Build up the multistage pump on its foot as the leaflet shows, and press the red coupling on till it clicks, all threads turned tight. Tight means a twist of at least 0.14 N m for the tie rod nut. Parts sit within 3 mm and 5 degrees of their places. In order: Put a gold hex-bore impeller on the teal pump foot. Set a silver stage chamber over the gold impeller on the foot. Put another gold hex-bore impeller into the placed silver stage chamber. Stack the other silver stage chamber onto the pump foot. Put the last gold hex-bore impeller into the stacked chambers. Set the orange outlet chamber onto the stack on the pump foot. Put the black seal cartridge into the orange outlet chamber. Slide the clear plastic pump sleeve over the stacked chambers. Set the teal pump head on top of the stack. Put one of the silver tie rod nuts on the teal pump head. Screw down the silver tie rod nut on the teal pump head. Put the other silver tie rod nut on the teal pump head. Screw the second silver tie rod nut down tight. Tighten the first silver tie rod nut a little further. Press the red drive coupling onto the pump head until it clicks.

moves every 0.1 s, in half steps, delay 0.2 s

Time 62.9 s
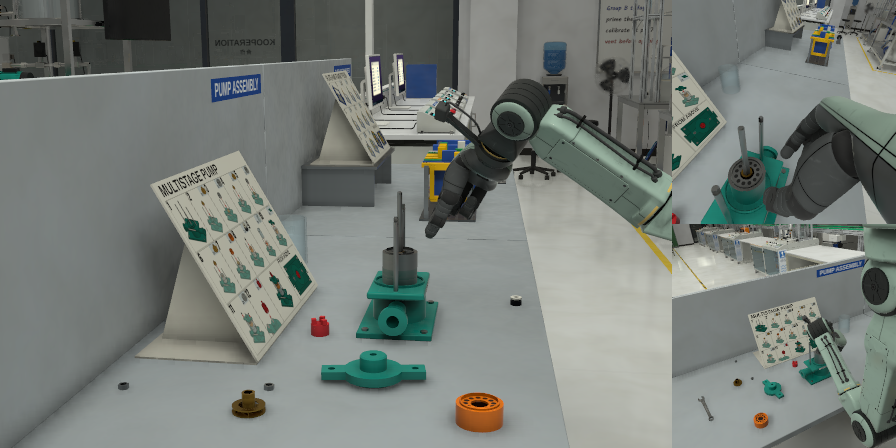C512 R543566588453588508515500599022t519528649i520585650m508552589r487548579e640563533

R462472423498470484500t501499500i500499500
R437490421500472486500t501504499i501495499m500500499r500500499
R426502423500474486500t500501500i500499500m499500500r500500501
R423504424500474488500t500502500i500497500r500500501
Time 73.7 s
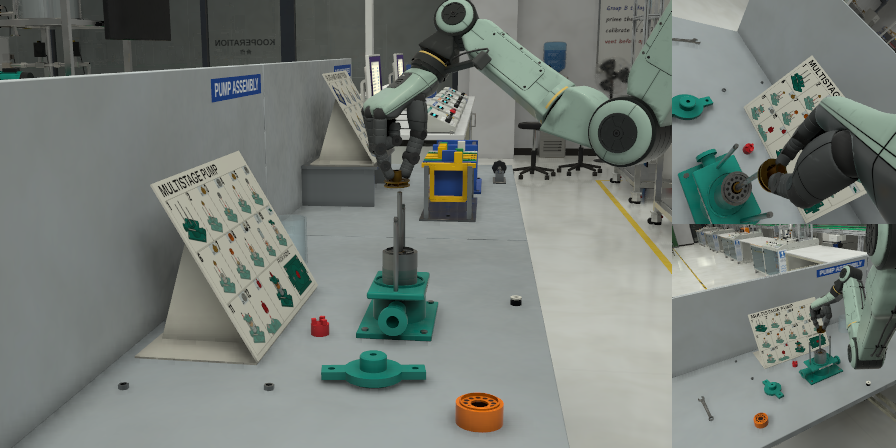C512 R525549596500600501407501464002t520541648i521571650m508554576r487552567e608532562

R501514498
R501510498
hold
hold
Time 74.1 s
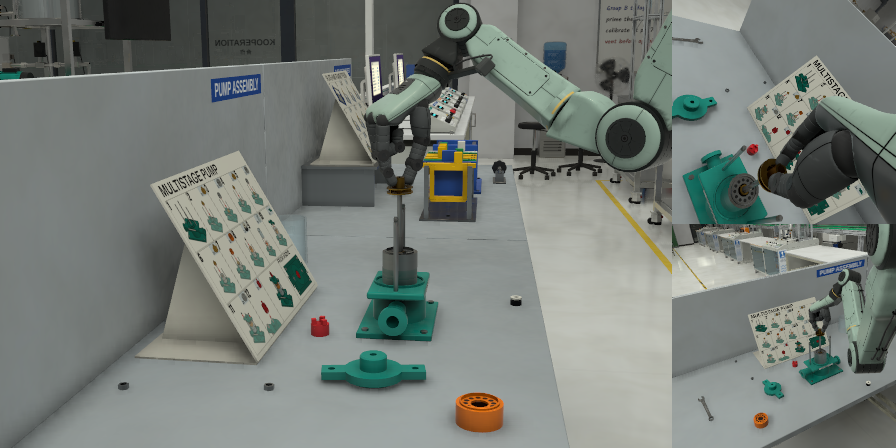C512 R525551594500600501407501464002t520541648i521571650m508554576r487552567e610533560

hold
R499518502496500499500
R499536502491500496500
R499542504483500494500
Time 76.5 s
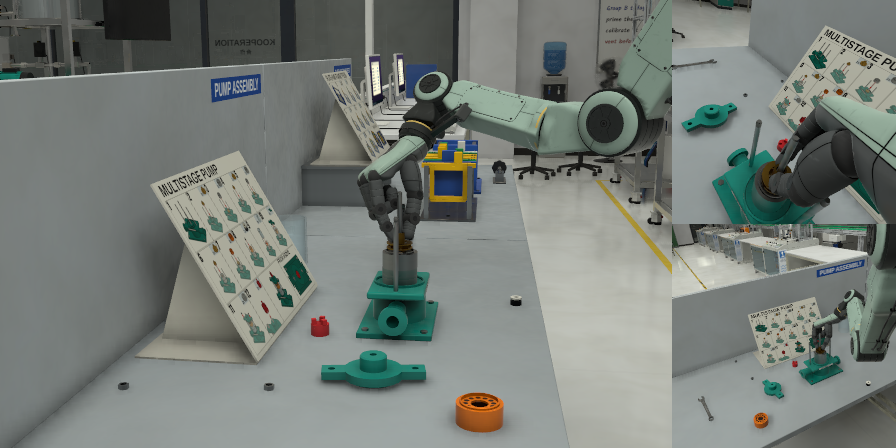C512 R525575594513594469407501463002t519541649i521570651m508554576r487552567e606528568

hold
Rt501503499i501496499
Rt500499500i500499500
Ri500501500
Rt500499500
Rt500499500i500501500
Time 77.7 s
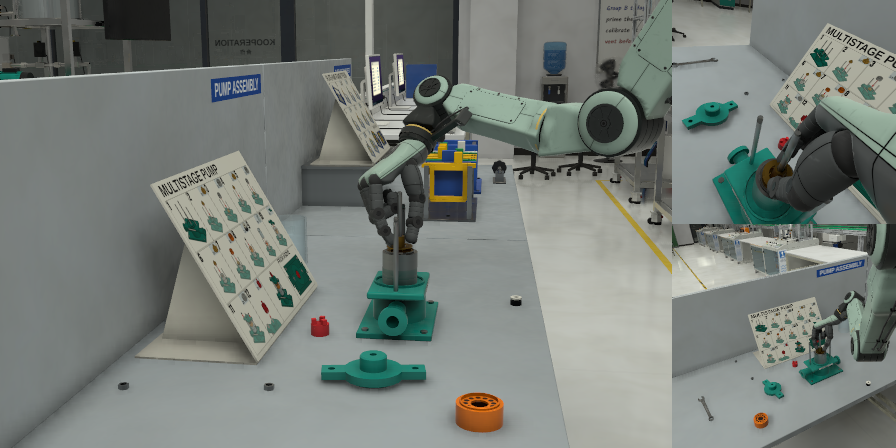C512 R525576594513594469407501463014t519533649i521578650m508554579r487551570e606528568

Ri500497500m500501504r500498505
Rm500500503r500498504
Rm500500503
hold
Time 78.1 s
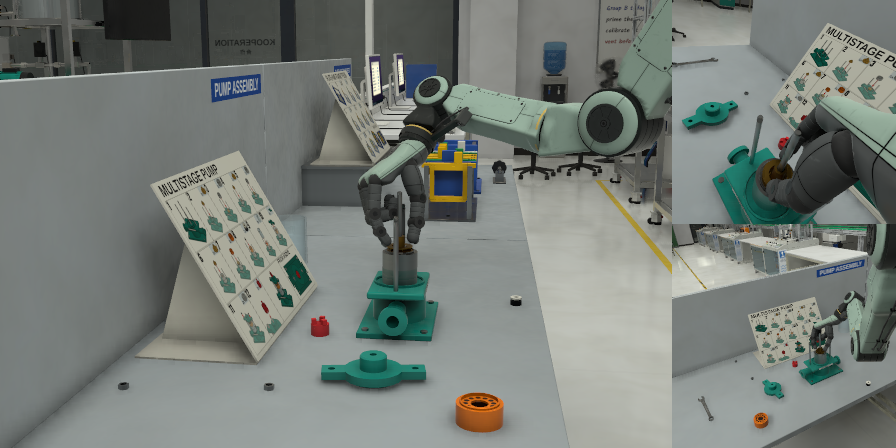C512 R525576594513594469407501463014t519533649i520581650m508553586r487549578e606528568

R498486503r500500501
R495464508m500500501
R494444513
R495434516
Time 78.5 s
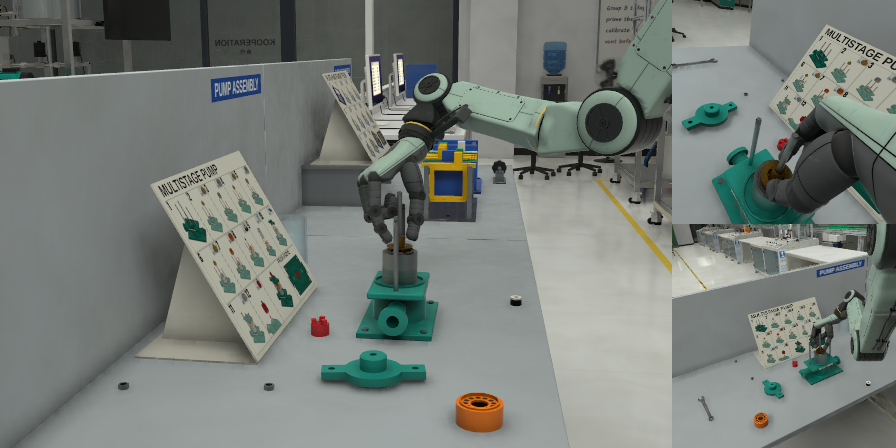C512 R525574595513594469407501463013t519533649i520579650m508552589r487548579e606528568

R495432508500498500500t500496500i499504500
R495436492500494500500t500492500i499507500
R500452460502490501500t500489500i499510500
R505480422502486501500t500489500i499511500
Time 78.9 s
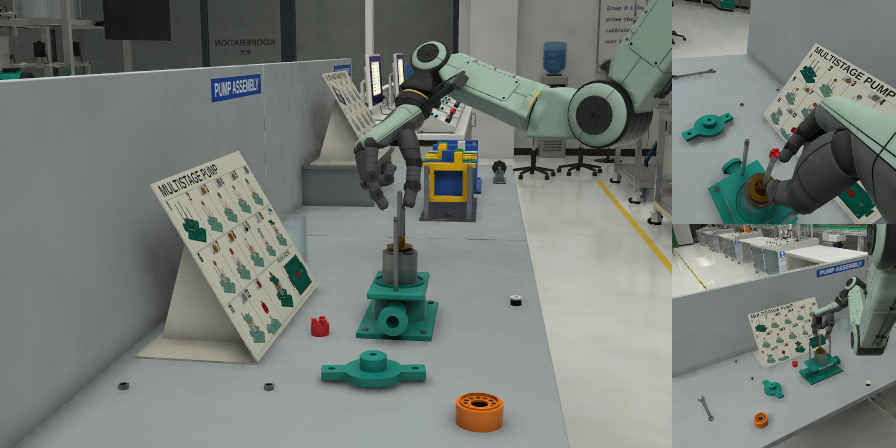C512 R524558596513594470408500461019t519530649i520583650m508552590r487548580e602525572

R509502398502480501500t500489500i500511500
R513510392503480502500t500489500i500511500
R512512393503480502500
R512514393502480501500
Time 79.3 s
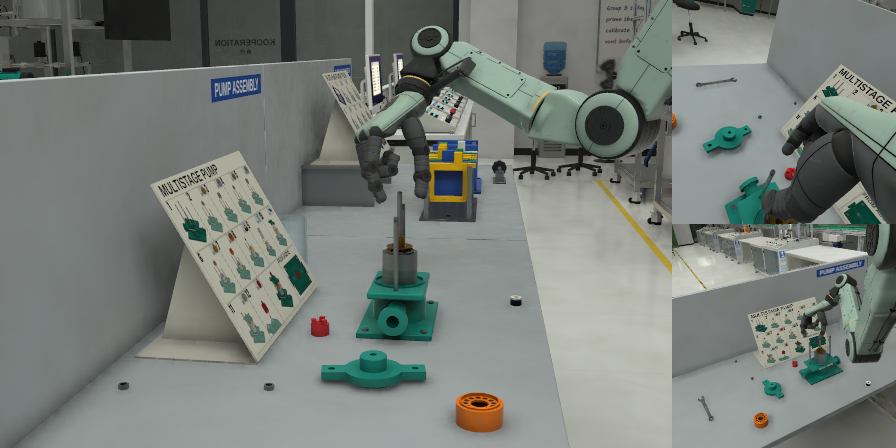C512 R525556580515595474413500451037t519517649i519595650m508552590r487548580e604529565

R513514396502480501500
R513514396502480501500
R511514395501482503500
R512514393501482503500
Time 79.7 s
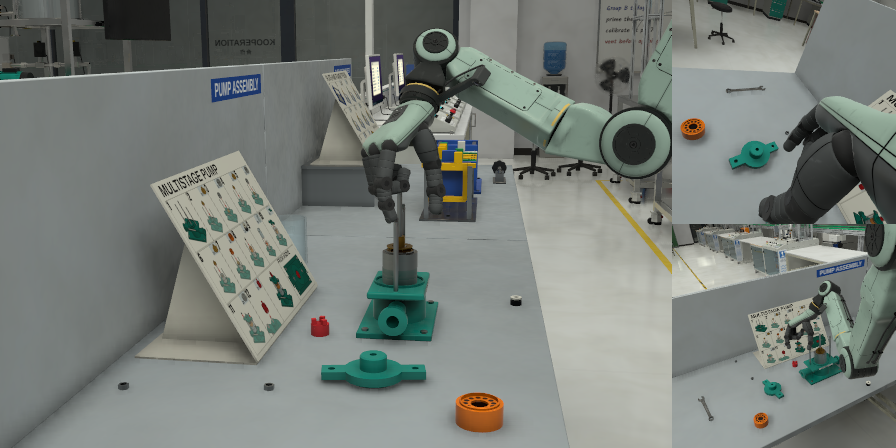C512 R528558557517596480421501439045t519512649i519600650m508552590r487548580e609534553

R514514394502480504500
R511514395502480504500
R510516397501480503500
R512520398501480503500
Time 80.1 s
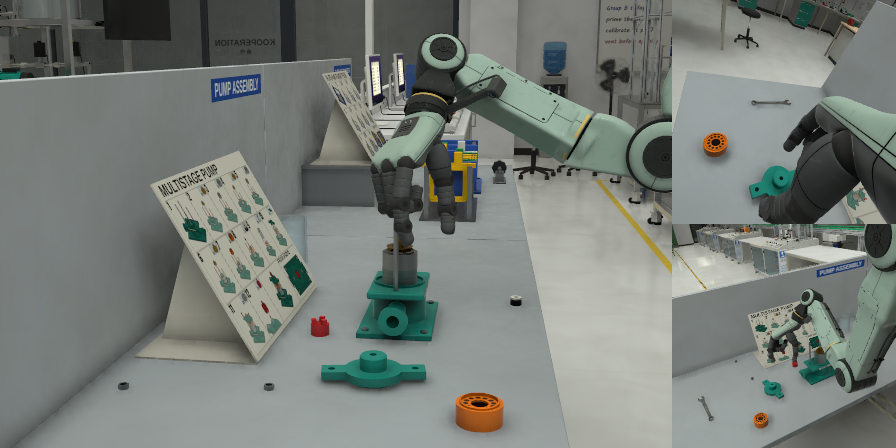C512 R531562533518597485431501428045t519512649i519601650m508552590r487548580e613537543

R513528399501482506500
R511540402501482506500
R511556414499480504500
R508572429499482504500
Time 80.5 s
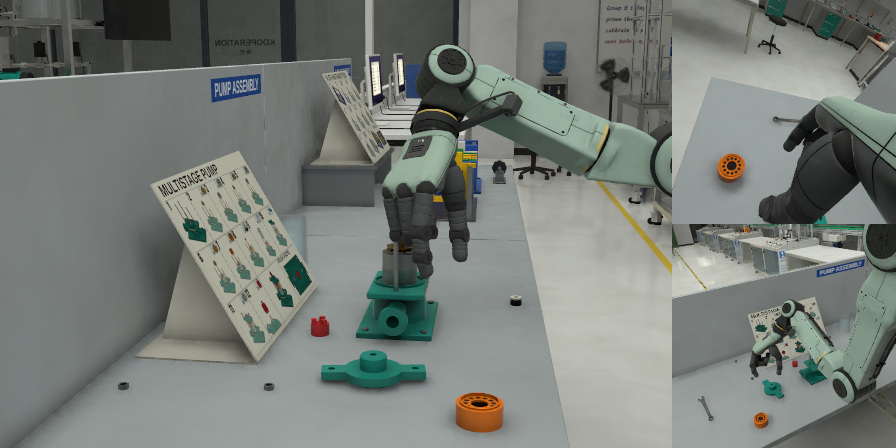C512 R534568508517598490444501417045t519512649i519601650m508552590r487548580e618539534

R506586451499484504500
R502592475501488503500
R501582491499492502500
R500564500498496503500
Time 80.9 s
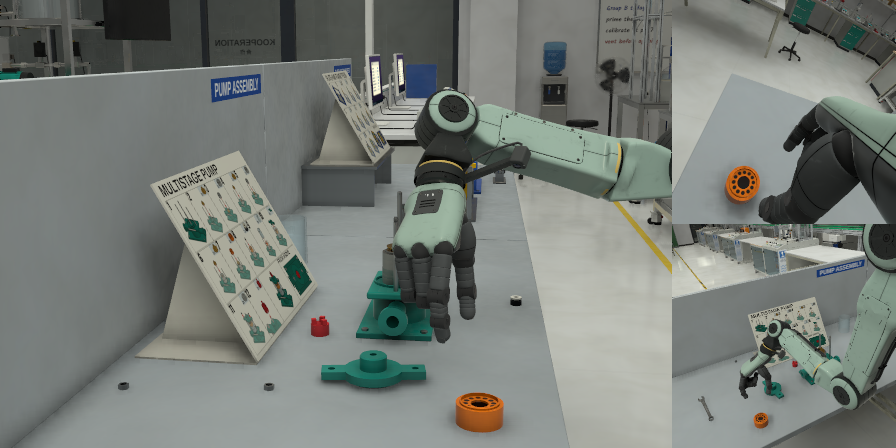C512 R535584497516598493455501411045t519512649i519601650m508552590r487548580e620540532

R501540503501498503500
R501516503
hold
hold
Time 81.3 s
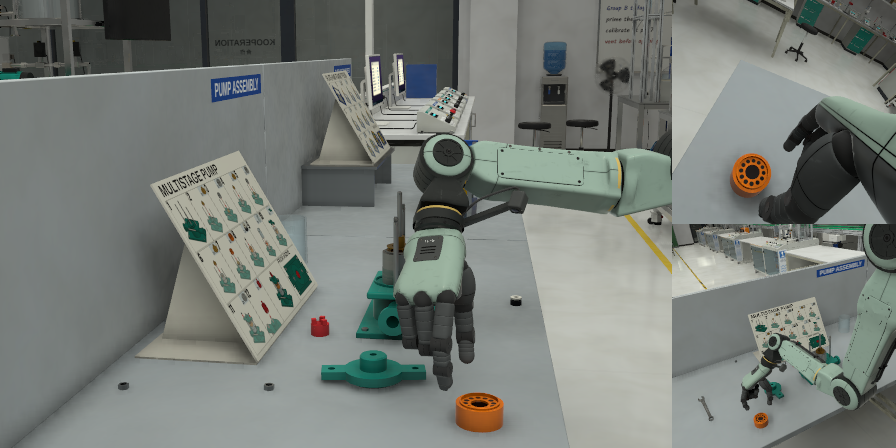C512 R535595497516599494458501409045t519512649i519601650m508552590r487548580e621540532

hold
R514514493
R526528486497500501500
R529530485
R522526488
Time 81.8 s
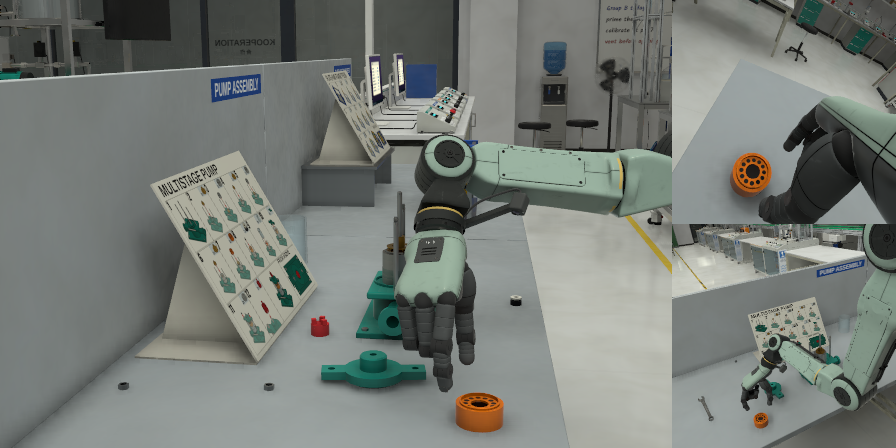C512 R537598496516599493457501409045t519512649i519601650m508552590r487548580e624540532

R514526493
R508526495
R503524499
R502522501
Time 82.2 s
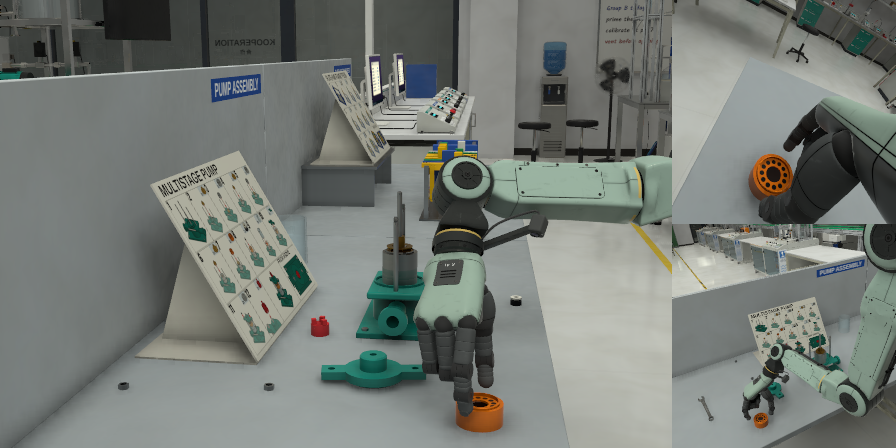C512 R541603494515599493457500409045t519512649i519601650m508552590r487548580e626541531

R500512500
hold
hold
Rt500504500i500498500
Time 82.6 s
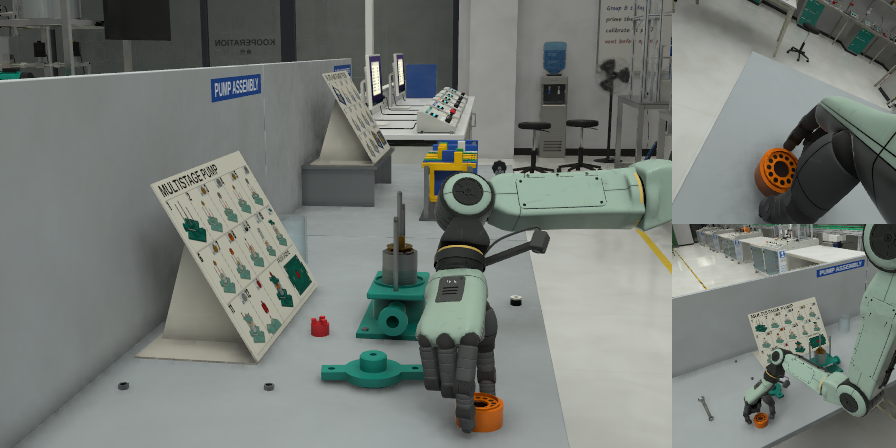C512 R542607493515599492457500410045t519512649i519601650m508552590r487548580e626541531

Rt500507500i500495500
Ri500495500
Rt500505500i500495500
Rt500504500i500495500
Rt500499500i500495500
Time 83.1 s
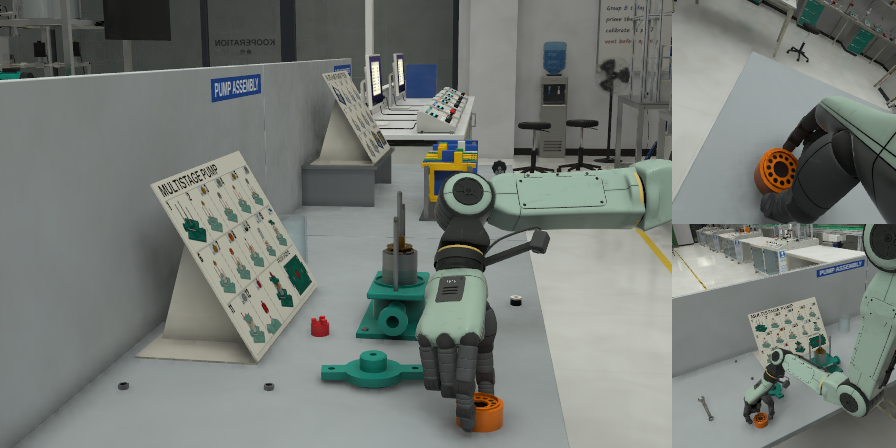C512 R542607493515599493457500410037t519518649i519596650m508552590r487548580e627541531

Ri500495500
Rt501503500i501497500m500500499r500500499
Rt501509499i501493499m500500497r500500497
Rt501513498i501490498m500499496r500500496
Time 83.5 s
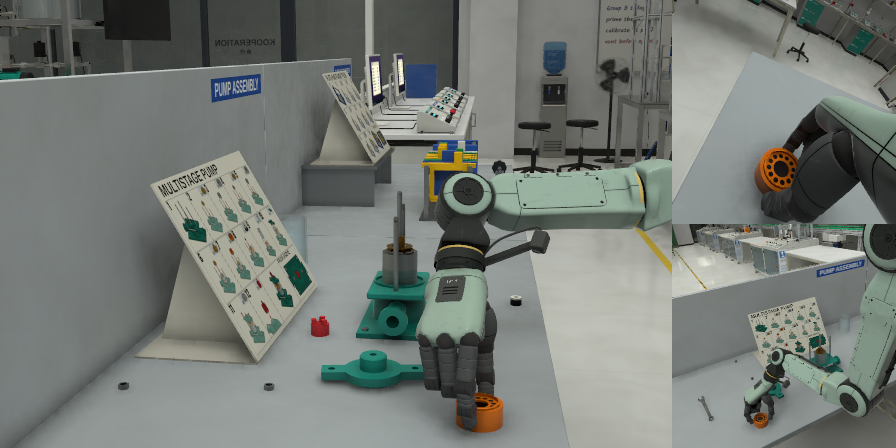C512 R542607493515599492457500410036t519517649i519592650m508552590r487548580e627541531

Rm500500496r500500496
Rt500512499i501488499m500500496r500500496
Rm500500496r500500497
Rm500500496r500501497
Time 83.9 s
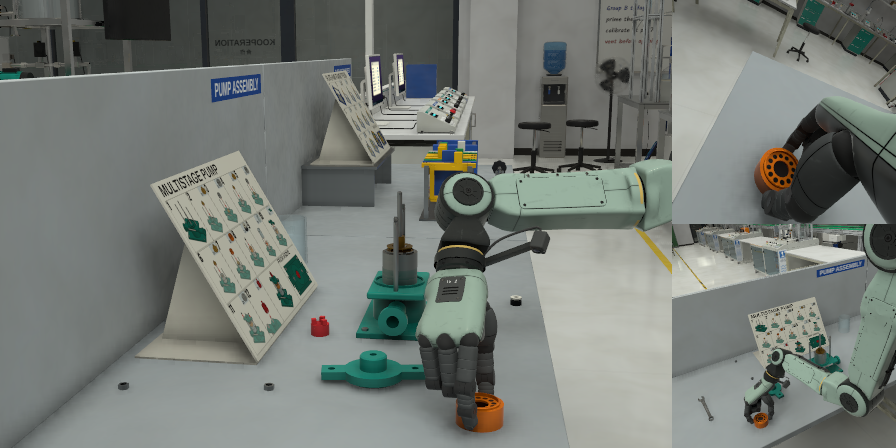C512 R542607493515599492457500410033t519520648i519591649m508552585r487548575e627541531

Rm500500496r500501497
R500498500
R500478500t501512498m500500497r500501497
R500456500
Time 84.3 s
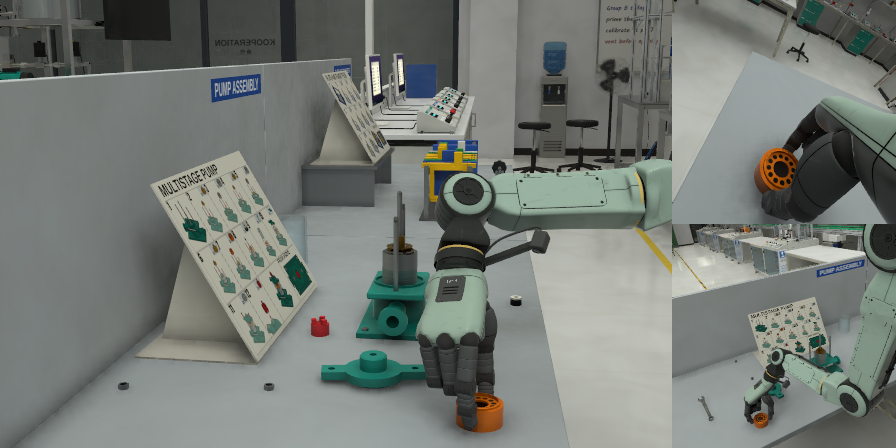C512 R542607493515599492457500410033t519520649i519591650m508552580r487549572e627541531

R500440500500502500500m500501498r500501498
R501432503500504500500
R497422515500508500500m500502498r500502499
R494414532499512497500
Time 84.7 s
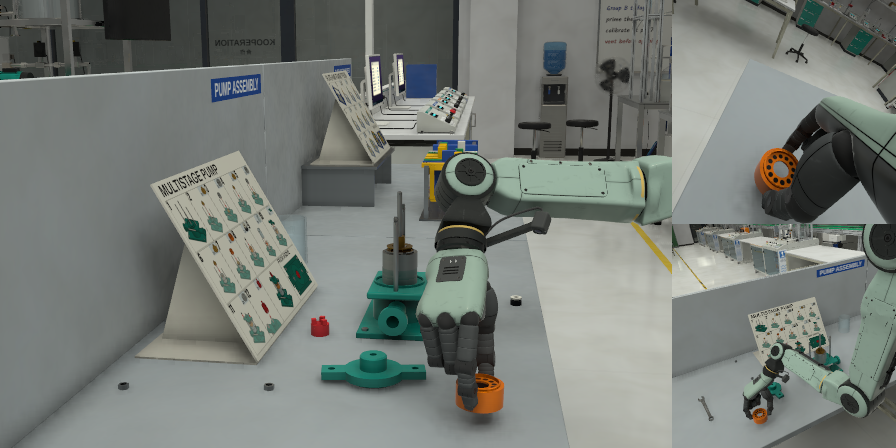C512 R542599493515599492457500410033t519520649i519591650m508553577r487550569e628541531

R489420557499516497500
R485432578500518500500
R485444588500518500500
R485450593501520498500
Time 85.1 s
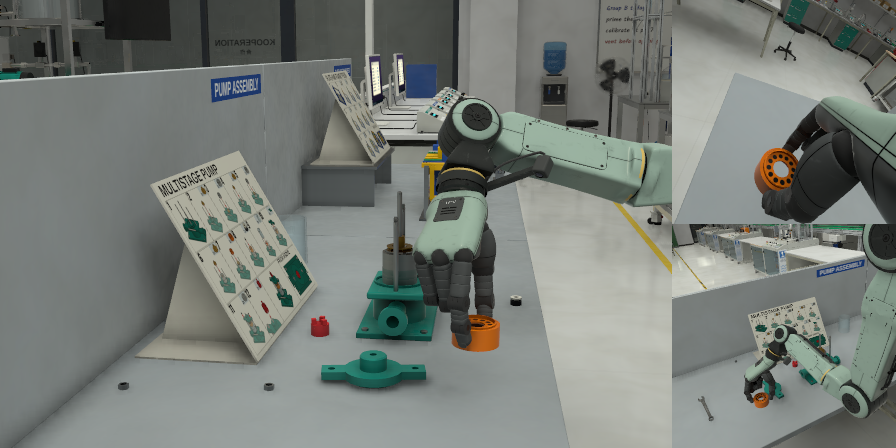C512 R540582500514599491449499414034t519520649i519591650m508554575r487552568e628541532

R484454594501520498500
R483456596501518498500
R481456598501518498500
R481456598501520498500
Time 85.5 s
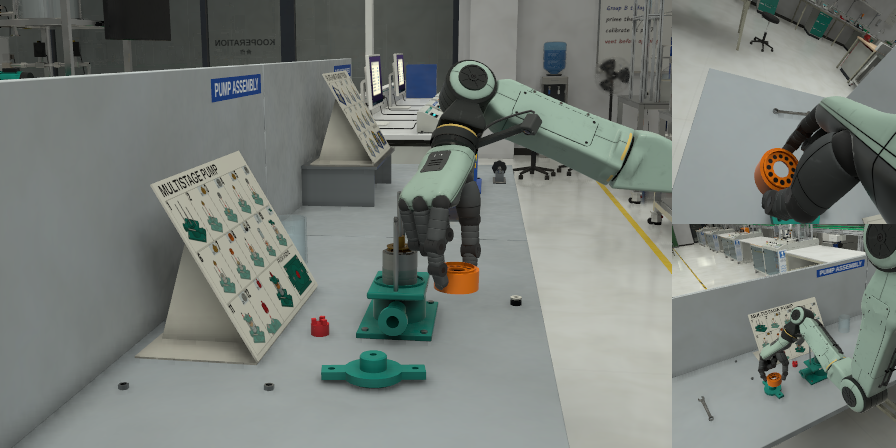C512 R537570520512599488436499423034t519520649i519591650m508554575r487552568e626541536

R483456596501520498500
R484456597501518498500
R484456597503518499500
R481456598503520499500
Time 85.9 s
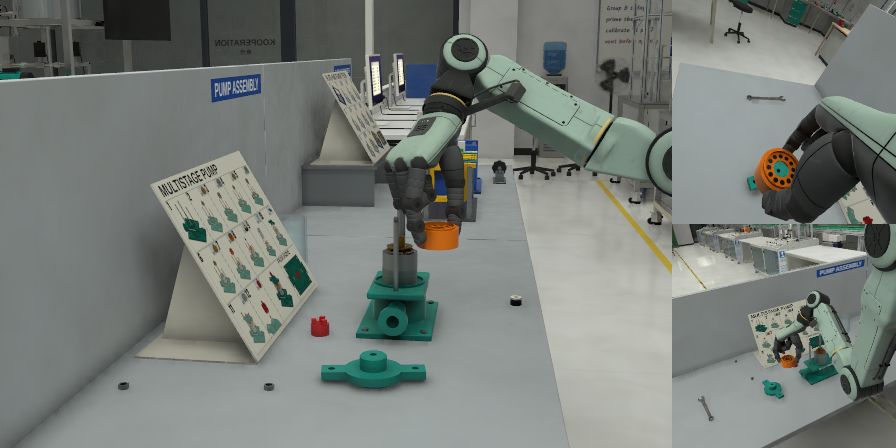C512 R534561542511598486426499433034t519520649i519591650m508554575r487552568e619539542

R481456598501520498500
R484456597501520498500
R484456597502520501500
R483456596502520501500
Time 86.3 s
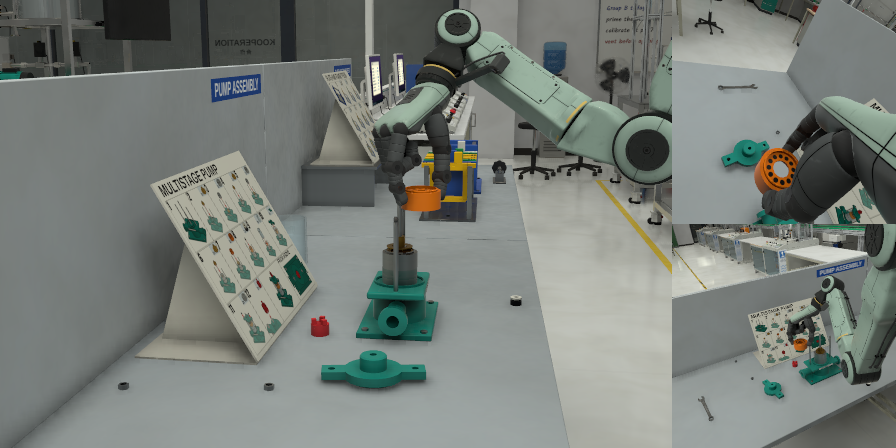C512 R530551563509598485417499445034t519520649i519591650m508554575r487552568e612535552

R483458596501520498500
R484460597501520498500
R483468599502522501500
R484484597502522501500
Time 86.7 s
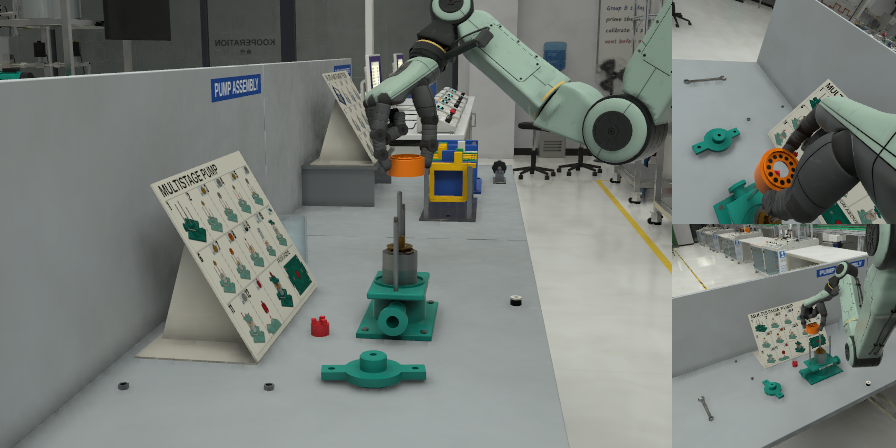C512 R526542584507598484409500458034t519520649i519591650m508554575r487552568e605530564

R488518581502520501500
R491546558502518501500
R496554528503512499500
R498546506503506499500
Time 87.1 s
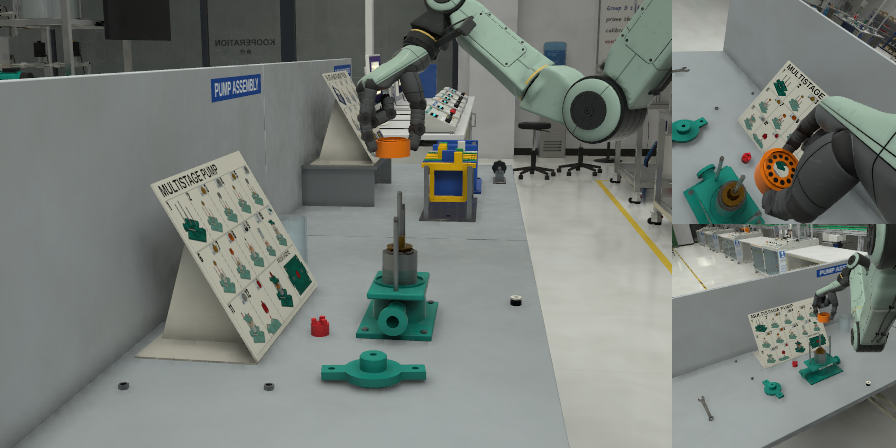C512 R523539605504598482404500473034t519520649i519591650m508554575r487552568e602524574

R499528497
hold
hold
hold
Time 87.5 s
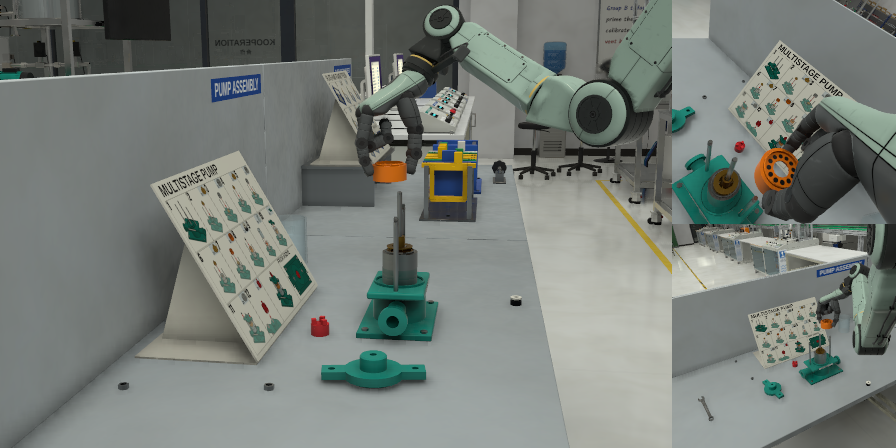C512 R522549609504598483402500479034t519520649i519591650m508554575r487552568e604525573

R506500476502502501500
R511502450
R516506436
R516514436
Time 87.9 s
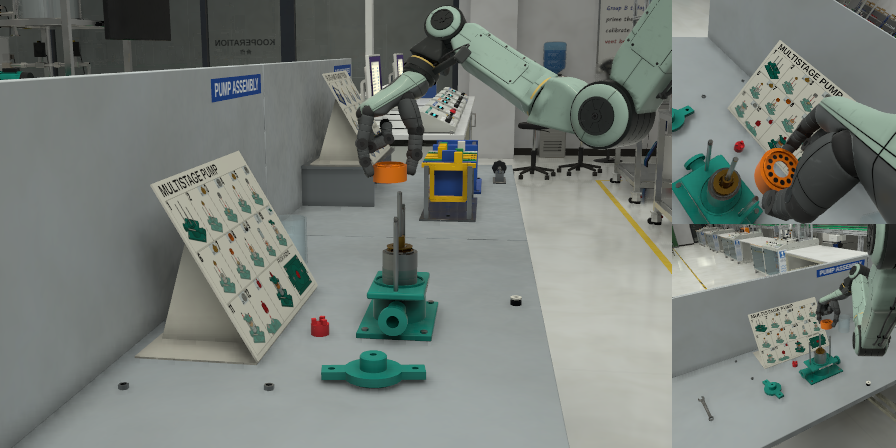C512 R522549607503599483402500480034t519520649i519591650m508554575r487552568e605527571

R510536456
R503558481
R501566496
R500564500
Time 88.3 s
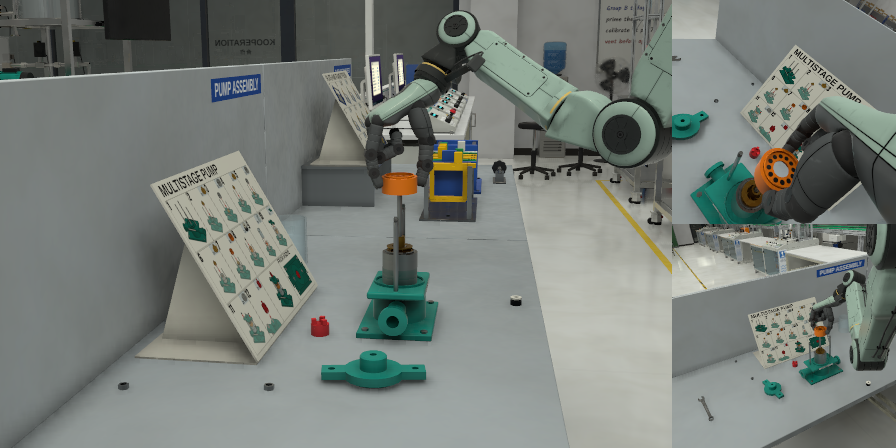C512 R525555594503599484402500480034t519520649i519591650m508554575r487552568e611533561

R500548500
R503534499
R503526499
R500522500
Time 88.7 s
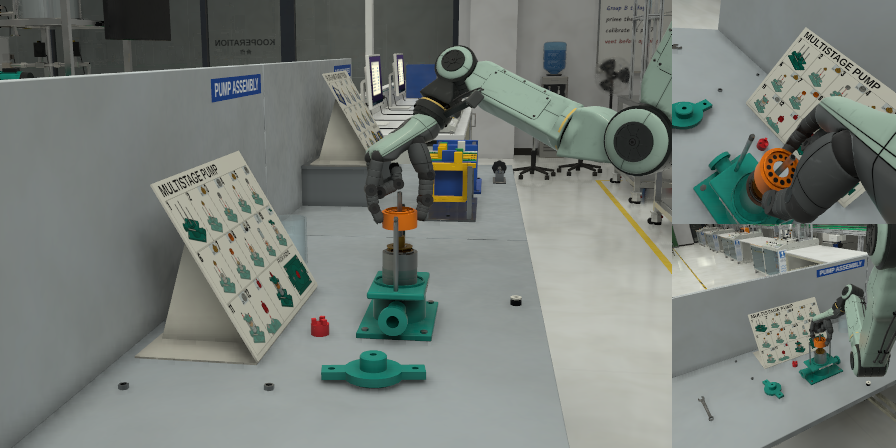C512 R525567594504599483402500480034t519520649i519591650m508554575r487552568e613534559

R500522500
R500522500
R500520500
R501518498
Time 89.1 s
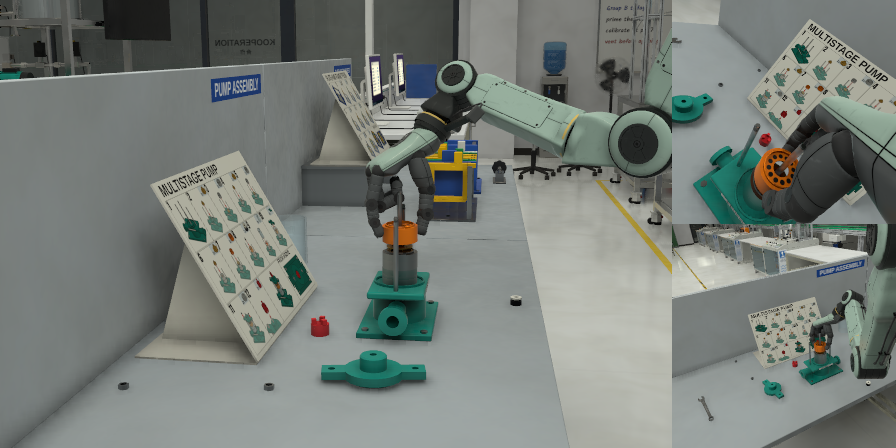C512 R525573594503599484402500480034t519520649i519591650m508554575r487552568e614535558

R501510498
hold
hold
R500502500t500509499i501491498
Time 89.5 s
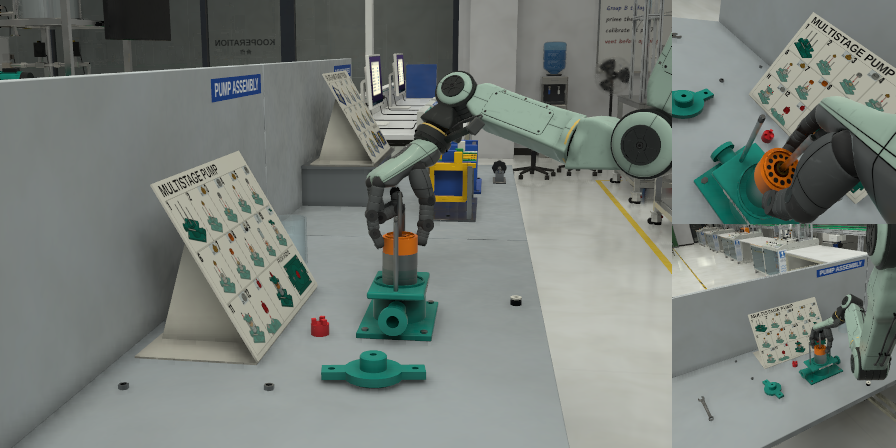C512 R525577594503599484402500480034t519520649i519591650m508554575r487552568e615535557

Rt500503500i500497500
Rt500499500i500501500
hold
Rt500499500i500501500
R500500500i500501500
Rt500497500i500503500
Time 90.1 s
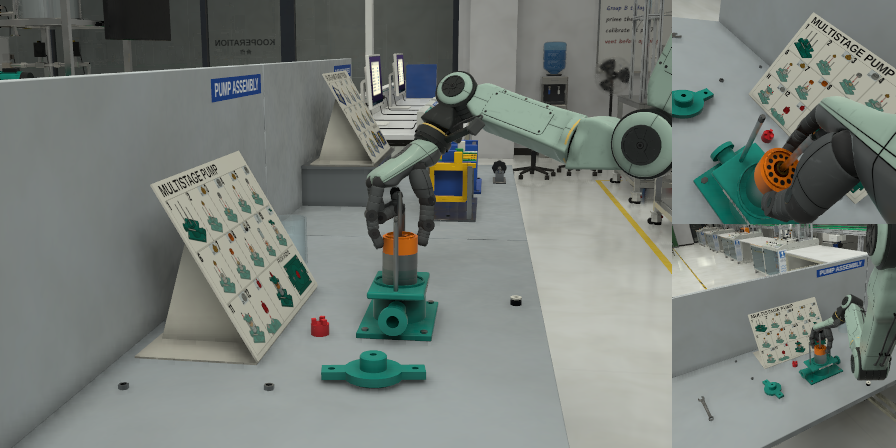C512 R525577594503599484402500480037t519517649i519593650m508554575r487552568e615535557

Rt500497500i500503500
Ri500503500m500499502r500499502
Rt501500500m500499507r500498506
Rr500499506
Rt500501500i501500500m500500507r500499507
Rt500501500m500500507r500499506
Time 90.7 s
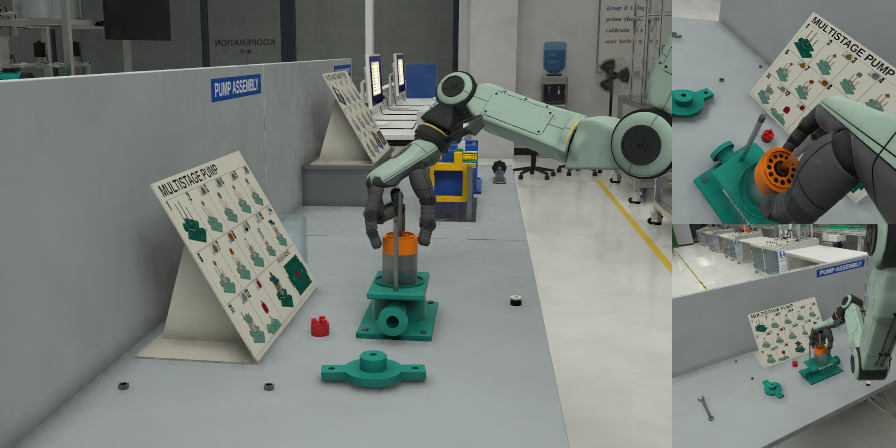C512 R525577594503599484402500480041t519515649i519596650m508553578r487551570e615535557

Ri500499500m500499506r500498505
Rm500499504
R500496500
R498476506
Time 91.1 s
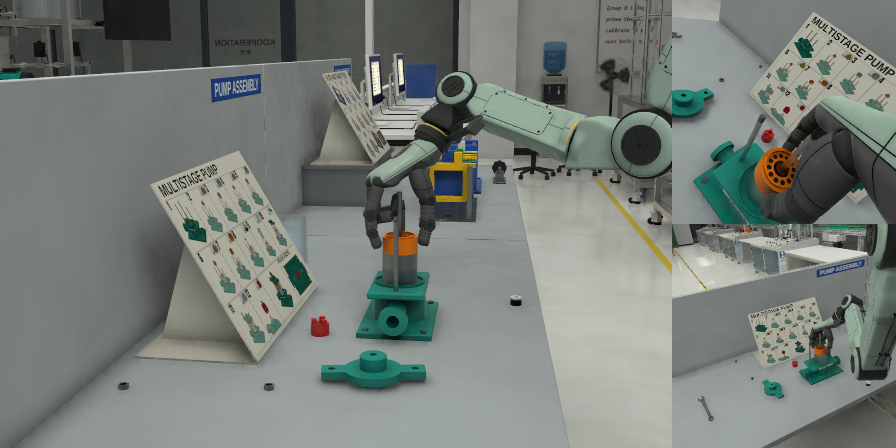C512 R525577594503599484402500480039t520516649i520596650m508553588r487549579e615535557

R498452513t500502500i500498500
R506438520500502500500t500505500i500495500
R520438528500504500500t500508500i500491500
R552454534500508500500t500510500i501490500
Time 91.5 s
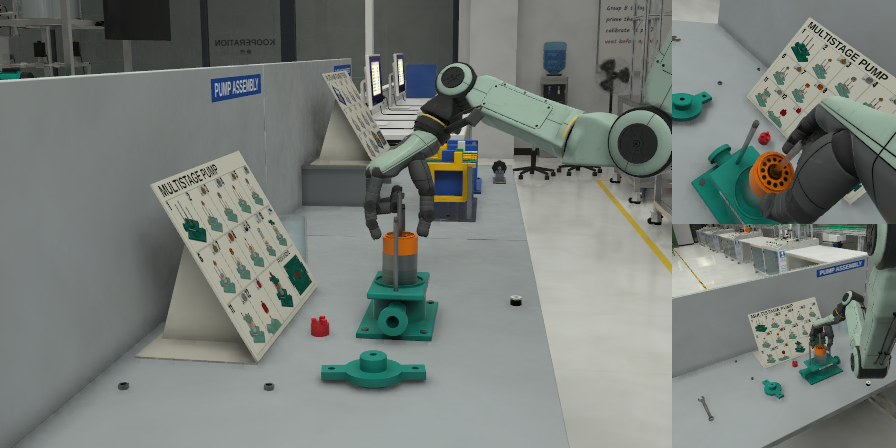C512 R525570596503599484402500480037t520517649i519594650m508552589r487548579e614534560

R582476539498512499500t500511500i500494500
R596492539498516499500t500504500i501494500
R599498538498516499500t500503500i500496500
R599502538498516499500t500500499i500498500
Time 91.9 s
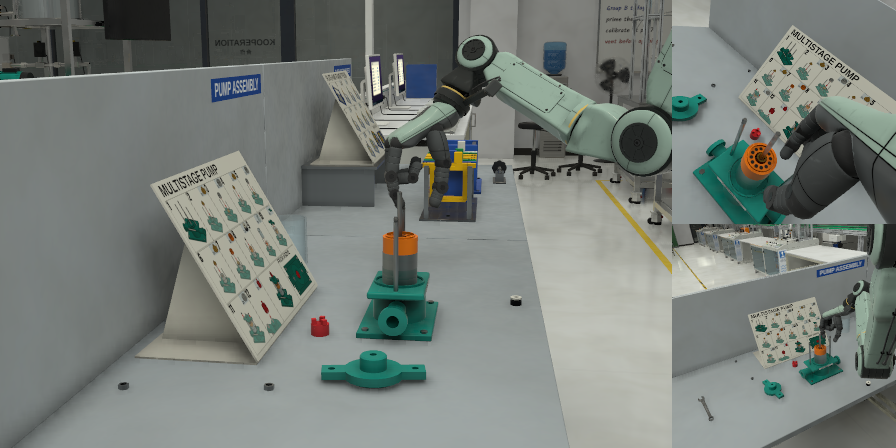C512 R536562603502599484401499486022t520527649i520585650m508552589r487548579e618535560

R596506539499516497500t500505499i500494499m500500499r500500499
R595516538501516498500t500502500i500499500m500500501r500500501
R593528537501516498500i500497499m499500500r500500501
R586548532499514497500i500502500m500500501
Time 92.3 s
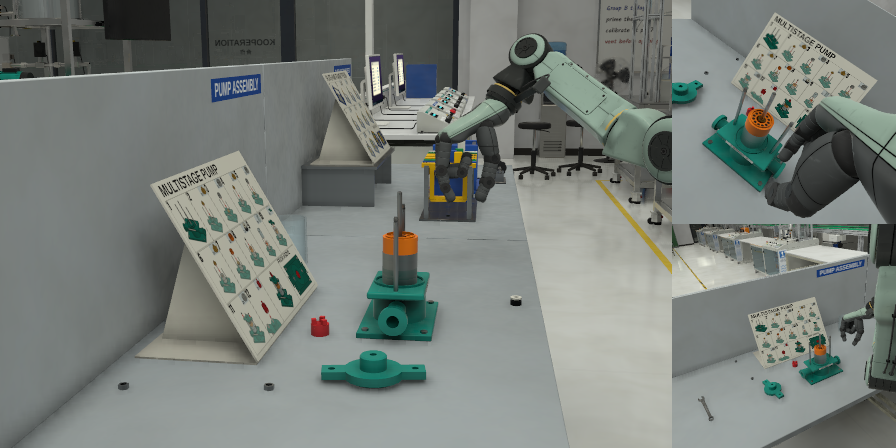C512 R560562612499599483400499501015t520531648i520579650m508552589r487548579e630539556

R572568528499514497500
R553586521499512497500
R535598513501510498500
R517598506501508498500
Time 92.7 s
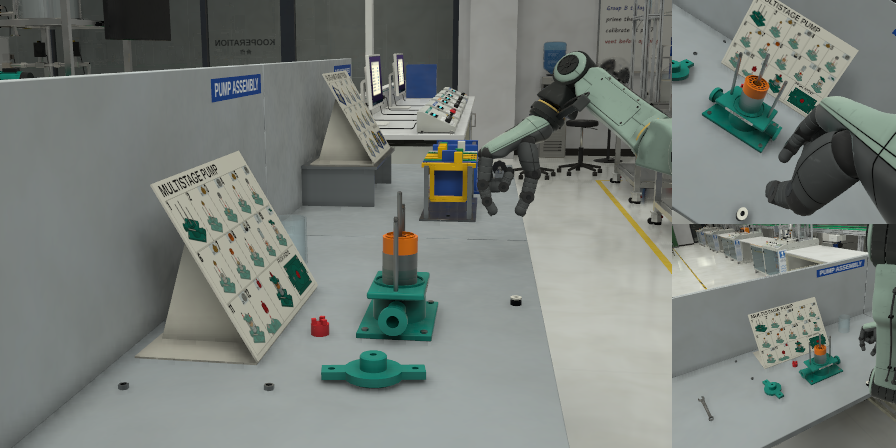C512 R576571619497599483401499511015t520531649i520580650m508552590r487548580e635540552

R506592502501506498500
R501574498
R499554497503502499500
R498528499
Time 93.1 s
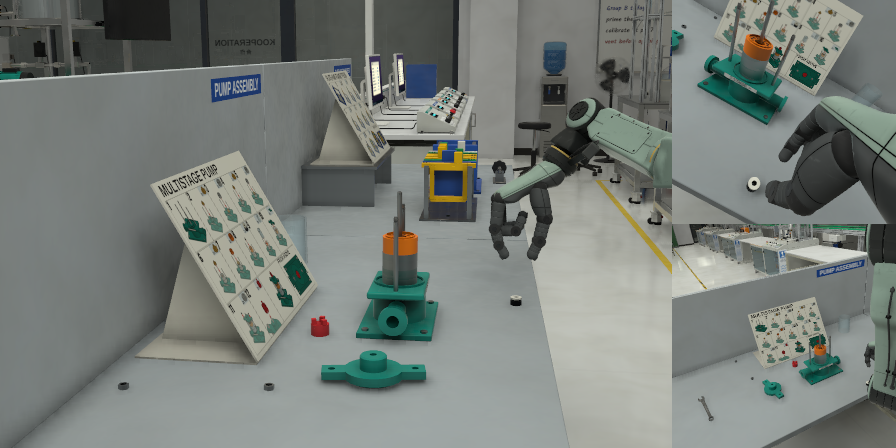C512 R581592621497598482401500517016t520531649i520581650m508552590r487548580e638541548

R500508500
hold
hold
R498516489
